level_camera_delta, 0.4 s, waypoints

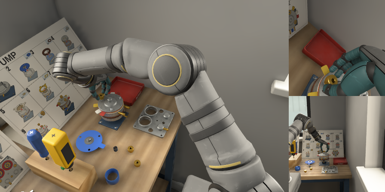R -167 529 566, -1 100 -1, 55 1 84, 23, tips 13 21 104, 20 57 106, 5 56 105. Base. Camera 638, -2 69 72, 100 3 0

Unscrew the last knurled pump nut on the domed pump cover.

R500501497500543498498t500501500i500500500m500500500 B500500500
